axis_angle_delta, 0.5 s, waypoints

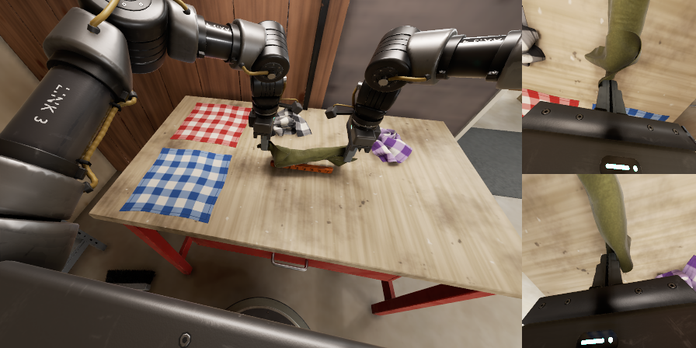R 587 -165 911, 0 0 -100, 100 1 0, 2. L 590 89 911, 0 0 -100, -100 -1 0, 2. Base. Camera 126 14 1339, 63 12 -77, 18 -98 0

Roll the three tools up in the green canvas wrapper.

right position: 0.2 0.2 1.7; rotation: -0.20 0.84 0.51 0.1; gripper: 0.0
left position: 0.1 -0.2 1.7; rotation: 0.29 0.92 -0.24 0.1; gripper: 0.0
base: 0.0 0.0 0.0
